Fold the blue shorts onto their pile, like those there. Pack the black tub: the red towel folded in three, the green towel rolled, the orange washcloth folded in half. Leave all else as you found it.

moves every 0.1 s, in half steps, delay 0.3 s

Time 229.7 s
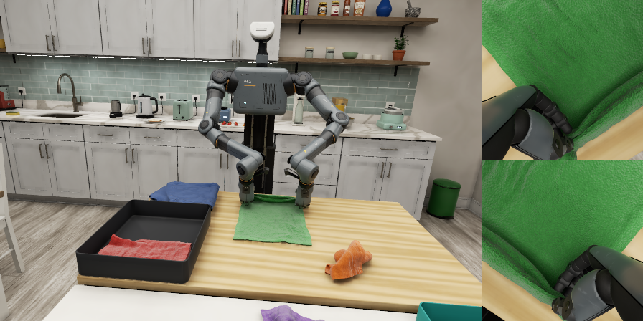C516 R516641584506548587496588452008t517536623i525560624m506560624r486559621e463570626 L572643580506548588504412548007t517464624i525441625m506441625r486442621e620554613

R497490482490500501500t500499500i500500499m500501500r500501500 L498488483490500501500t500501500i500499500m500498500r500498500
R498486476490500501500t500496500i500504500m500504500r500504500 L498484476490500501500t500505500i500495500m500495500r500495500
R498482471490500501500t500499500i500502500m500501500r500501500 L498482471490500501500t500501500i500499500m500499500r500499500
R499482469488500500500t500497500i500503500m500503500r500503500 L498482471488500500500t500504500i500497500m500497500r500497500
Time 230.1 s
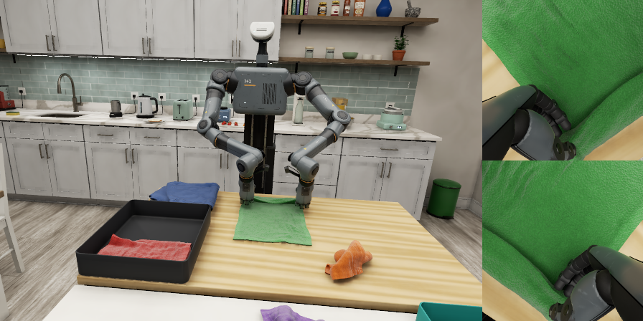C516 R516639582506554584496584446022t517527624i525566625m506566625r486566621e461570626 L572641578506553584504415553021t517472624i525435625m506435625r486434621e622553614

R499482474487500502500 L496482475486500501500t500501500i500499500m500499500r500499500
R499480481486500501500i500502500r500502500 L498480480483500502500t500502500i500498500m500498500r500498500
R498478487481500501500m500501500 L498478487483500502500
R499472495478500501500t500499500r500501500 L500472496478500501500t500502500
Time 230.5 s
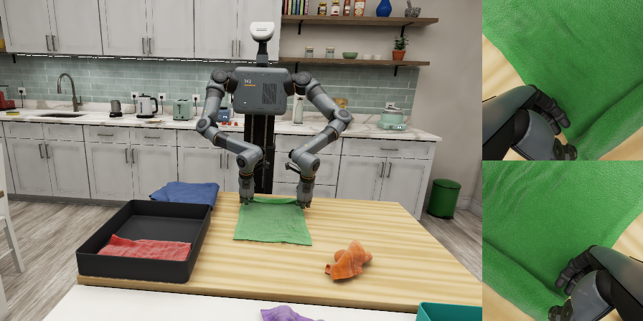C516 R516636576506561579495579439027t517525624i525569625m506569625r485569621e460568624 L572637572506560580505420560027t517475624i525432625m506432625r486431621e623551613

R500468500477500503500 L500468500476500502500i500499500m500499500r500499500
R501466505477500503500 L500466504476500502500
R500470507478500501500 L499470506478500501500e533476519
R501476505483500502500 L500476507483500502500e526480515
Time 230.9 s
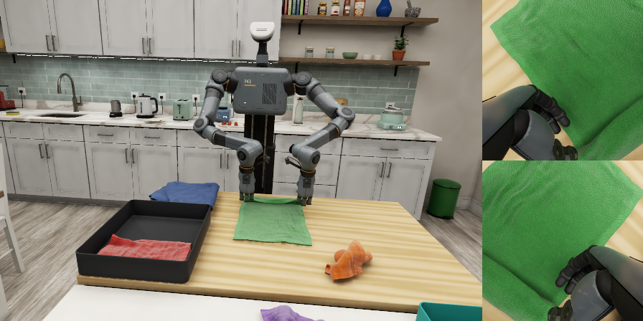C516 R516631573505572570494570429030t516524624i526570625m506570625r485570621e455569627 L572632569505572570505430571030t517476624i526430625m506430625r485430621e630548617

R500484504488500500500 L500484504490500501500
R499492502 L501492503495500501500
hold
R502500501500500500500 L500500500
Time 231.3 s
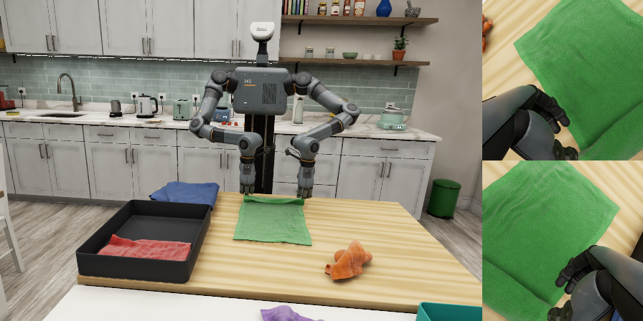C516 R516625574504581558493558419030t516523624i526570625m506570625r485571621e450570631 L572627570504581558506442581031t517477624i526430625m506430625r485429621e635544620

hold
R500500500
hold
hold
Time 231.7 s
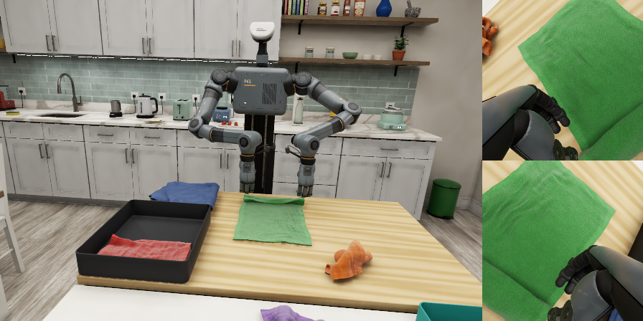C516 R516625574504582557493557418030t516523624i526570625m506570625r485571621e450570631 L572626570504582557506443582031t517477624i526430625m506430625r485429621e636544621

R503498506495500501500t500497500i500503500m500503500r500502500 L496498507496500500500t500502500i500498500m500498500r500498500
R506496513488500500500t500498500i500502500m500502500 L494498515488500500500
R508498521483498502500t500494500i501505500m500506500r500505500 L491498523483502502500t500506500i501495500m500495500r499495500
R509500524480498502500t500498500i500502500m500502500r500502500 L488500528481502501500t500502500i500499500m500499500r500499500
R511504525480500502500t500494500i501506500m500506500r499506500 L487504527480500502500t500506500i501494500m500494500r499494500
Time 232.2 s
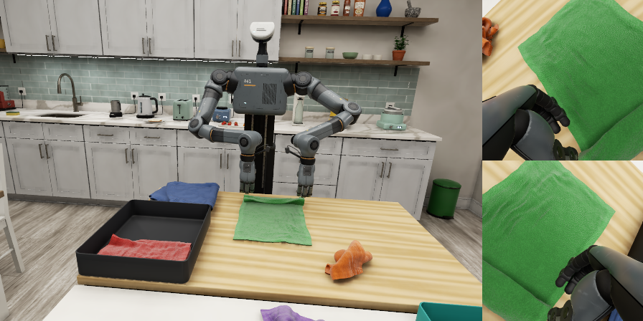C516 R516625574504584555493555417033t516522624i526571625m506572625r485572621e449571633 L571626570504583555506445583033t517478624i526429625m506429625r485428621e637544622

R510508522479500500500t500498500i500501500m500501500r500502500 L488508525480500502500t500501500i500499500m500499500r500499500
R510512522481500501500t500493500i501506500m500506500r499506500 L490512524480500502500t500506500i501494500m500494500r499494500
R507514523481500501500t500498500i500501500m500501500r500501500 L490514524480500502500t500501500i500499500m500499500r500499500
R507516523481500501500t500494500i501506500m500506500r499506500 L491518523481500501500t500506500i501494500m500494500r499494500
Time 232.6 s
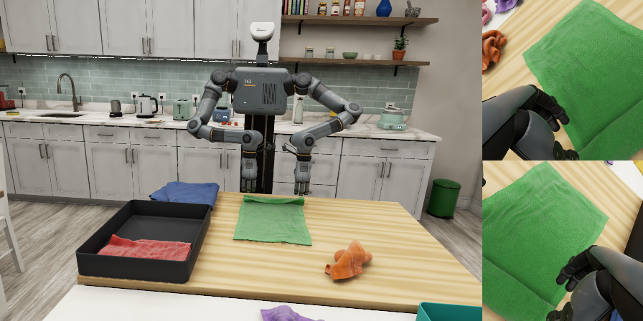C516 R518625579503591542493542410043t516517624i526576625m506577625r485577621e446573638 L569627575503590543507457590042t517482624i526424625m506424625r485424621e640545629

R507520523481500501500t501499500i500502500m500501500r500502500e490504522 L493520524481500501500t500501500i500499500m500499500r500499500
R506522522481500501500t501494500i501507500m500506500r499507500 L494522522481500501500t500506500i501494500m500494500r499494500
R504524521480500502500t500498500i500502500m500502500r500501500 L497524521481500501500t500502500i500499500m500499500r500499500
R503526523483500502500t500493500i501506500m500507500r499506500 L499528522483500502500t500507500i501494500m500493500r499494500
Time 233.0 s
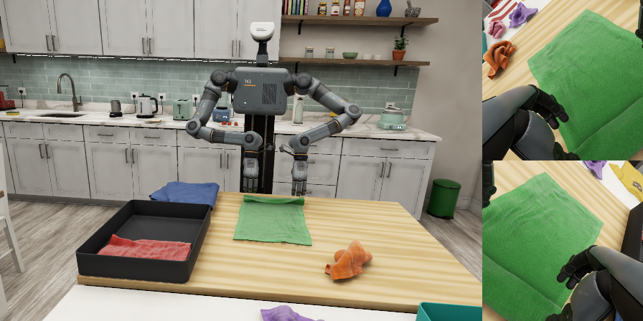C516 R520629583502596529493529405052t516513624i527581625m506581625r484581621e444574644 L567630580502596529507471595051t517487624i527420625m506420625r484419621e642548635

R503528523483500502500t500498500i500502500m500502500r500502500 L500528523482500503500t500502500i500498500m500498500r500498500
R502534520483500502500t500493500i501507500m500507500r499507500 L500534521482502503500t500507500i501493500m500493500r499493500
R502540517483500502500t500497500i500503500m500503500r500503500 L500540516483502502500t500503500i500497500m500497500r500497500
R501542514486500501500t500492500i501507500m500507500r499507500 L500542512486500501500t500508500i501492500m500492500r499492499
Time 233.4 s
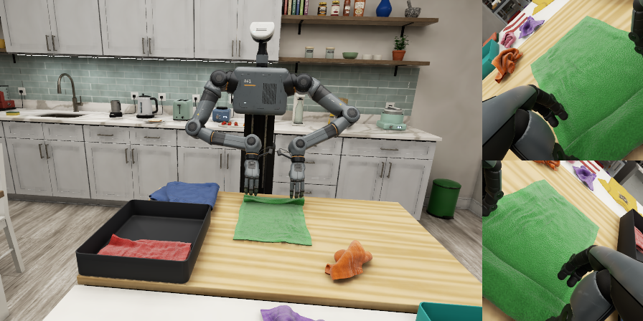C516 R521633586501599517493517402060t517509624i527585625m506585625r484585621e443575648 L566635583502598518507482598058t517490624i527417625m506416625r484416621e642551641

R500540512488500500500t500496500i500503500m500503500r500503500 L501540510488500500500t500504500i500496500m500496500r500496499
R500532507491500499500t500496500i500504500m500504500r500504500 L500532507490500501500t500505500i500495500m500495500r500495500
R500522504494500499500 L499522506493500500500
R501512503 L501512503
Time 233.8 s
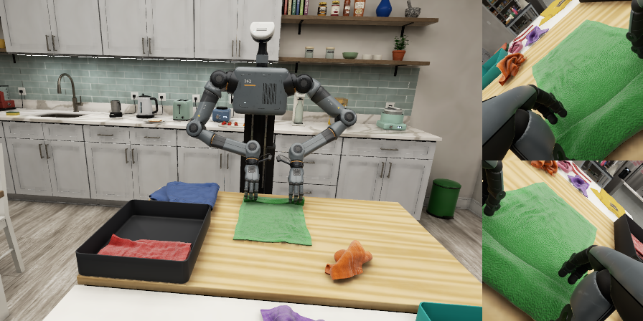C516 R521642590500600504493504400075t517501624i528592625m506592625r483593621e443577654 L566644587500600504508496600073t516498624i528408625m506408625r483408621e640557649

Re499498495
R500500500
hold
hold
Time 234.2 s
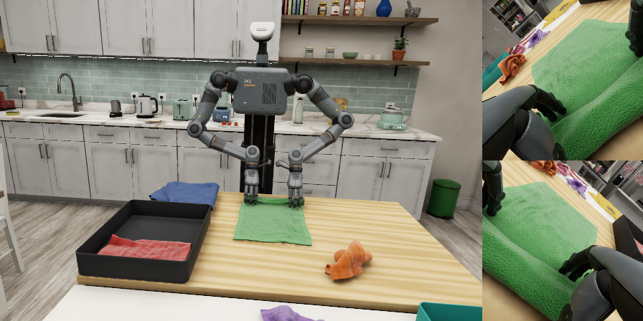C516 R521646591500600500493500400080t517499624i528595625m506595625r483595621e444577655 L567648588501600500508500600080t516501624i528405625m506405625r483405621e639559651

hold
R501500503r500497500 L501498503t501502500i500498500r500502500
R500500504t500506501i500497501m500498500r500495500 L501500505t501494501i500502500m500502500r500504500
R499500509t500501500i500499500r500499500 L499500509499500502500t500500499i500500499r500501500e503496499
R500500512t500502499i500497499m500496499r500495500 L498500511t500495499i500505499m500504499r500504500
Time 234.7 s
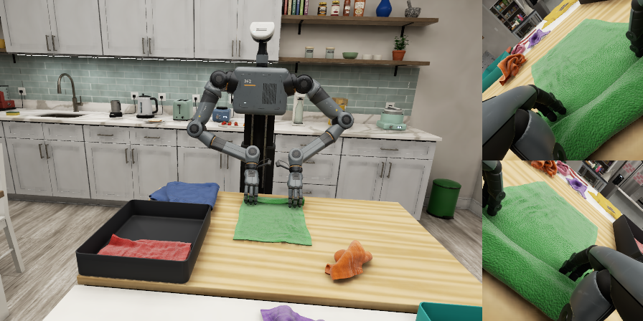C516 R521646591500600500493500400080t517499624i528595625m506595625r483595621e443577654 L566648588501600500508500600080t516501624i528405625m506405625r483405621e639558651

R500500512499500502500m500496499 L501498510t500499499m500504500r500504500
R501500510t500504500i500497500m500495500 L503500511t500496500i499506500m500505500
R501498510t500505500i499494500m500495500r500496500 L501500510t500495500i499506500m500505500r500504500
R501498510t500505500m500495500r500495500 L500500512t500495500i499506500m500505500r500504500
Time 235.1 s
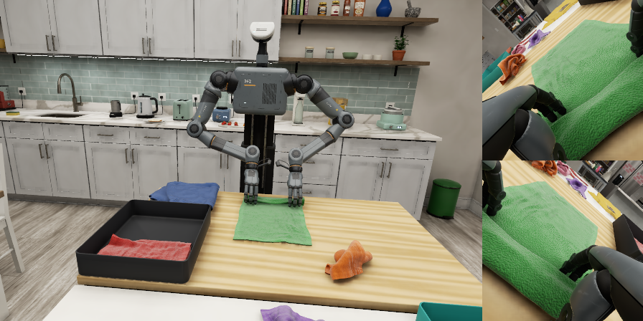C516 R521646593500600500493500400074t517502624i528592625m506592624r484590621e443577655 L566648589500600500508500600074t517498624i528408624m506408624r483409621e640558652

R500500512t500504500i500495500m500495500 L500500512t500495500i499506500m500505500r500505500
R500500512t500504500i499495500m500495500r500495500 L500500512t500495500i499506500m500505500r500505500
R499500509t500504500i499495500m500495500r500496500 L501500510t500495500i500505500m500505500r500505500
R500500507t500504500i500495500m500495500r500496500 L502500508t500496500i500504500m500505500r500505500
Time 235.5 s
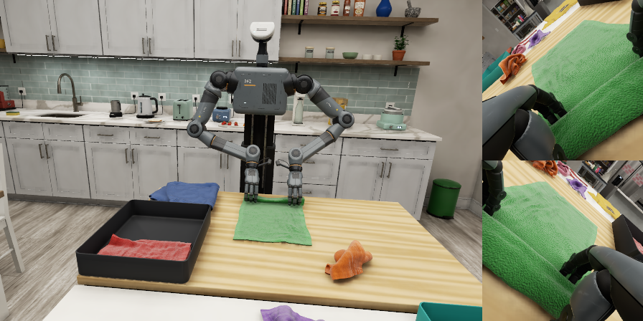C516 R522646595500600500493500400063t517507624i527586625m506586624r484584621e443578657 L567648592500600500508500600062t517493624i527415624m506414625r484414621e640557653

R500500507t500504500i500496500 L501500505t500496500m500504500
Rt500504500 L500500504t500494500i500503500m500502500r500505500
Ri500498500r500496500 Lt501482498i499510499m500505499r501506500
Rt500511499i500494499m500496499r501494500 Lt502473494i499516497m500508498r501506500
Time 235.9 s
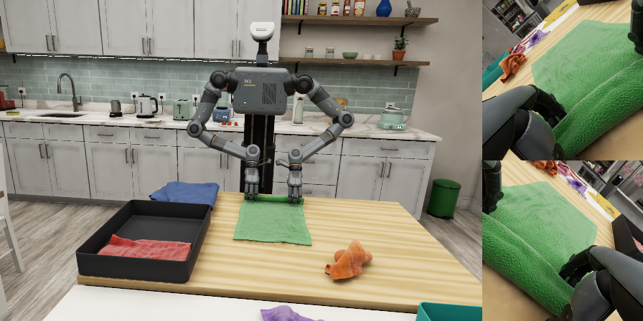C516 R522646597500600500493500400052t517511624i527580625m506579624r485579621e443578658 L567648594500600500508500600051t517488624i526421624m506420625r484420621e640557654

Rt500501500i500499500m500499500r500499500 Lt501481496i499512498m500508498r501506500
Rt500499500i500501500m500501500r500503500 Lt500494499i500506500m500506500r501507500
Lt499505502i500501501m500504501r501507500
Rr500502500 Lt499507502i500500501r501507500
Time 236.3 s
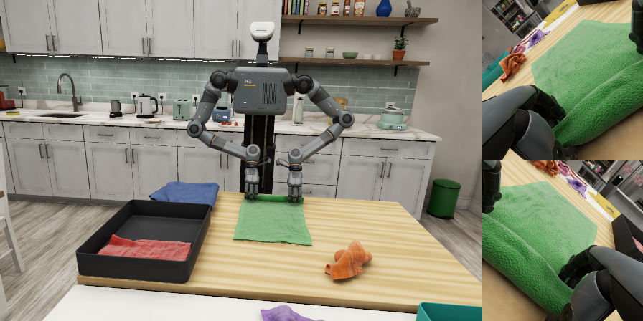C516 R522646597500600500493500400041t517518623i526575624m506576624r485575621e443578658 L567648594500600500508500600020t518467620i525434623m506427623r485427621e640557654

Lt499506502m500502501
Lm500502500r500504500
Lt500502501
Lt500501501i500500501m500501500r500502500
